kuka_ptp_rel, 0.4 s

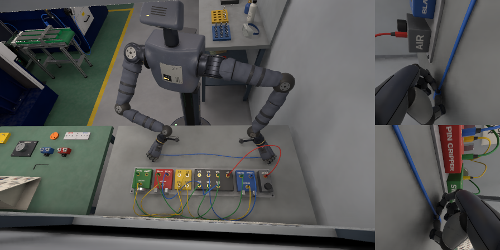R joints 46 15 -94 93 -5 -100 55, 478 -81 4, 19 -66 -73, 96 27 1, 1, tips 18 35 105, 22 58 107, 6 44 72, -10 40 64, -21 39 57. L joints -42 88 -21 102 -8 -58 87, 268 656 1, -22 65 -73, -95 -32 0, 2, tips 18 -34 105, 19 -58 107, 7 -44 72, -10 -40 64, -21 -39 58. Torso joints 806. Base. Camera 727 343 1053, -44 -22 -87, -31 95 -8

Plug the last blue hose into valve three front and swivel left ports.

R: PTP_REL {A1 -0.08, A2 -0.12, A3 -0.02, A4 -0.40, A5 -0.05, A6 0.26, A7 0.04}
R: GRIP(0.0)
R: SET_thumb({thumb_x 0.4, thumb_y -5.2, thumb_z 3.4})
R: SET_index({index_x 0.0, index_y 2.7, index_z 3.5})
R: SET_middle({middle_x 0.0, middle_y 0.1, middle_z -4.4})
R: SET_ring({ring_x 0.1, ring_y -0.1, ring_z -4.1})
R: SET_little({little_x 0.5, little_y 1.0, little_z -2.3})
L: PTP_REL {A1 0.36, A2 -0.66, A3 0.13, A4 -0.27, A5 -0.10, A6 0.12, A7 -0.72}
L: GRIP(0.4)
L: SET_thumb({thumb_x -0.5, thumb_y 5.1, thumb_z 3.8})
L: SET_index({index_x -0.7, index_y -4.5, index_z 4.1})
L: SET_middle({middle_x 0.0, middle_y -0.1, middle_z -2.6})
L: SET_ring({ring_x 0.0, ring_y 0.1, ring_z -2.5})
L: SET_little({little_x 0.9, little_y -1.0, little_z -3.0})
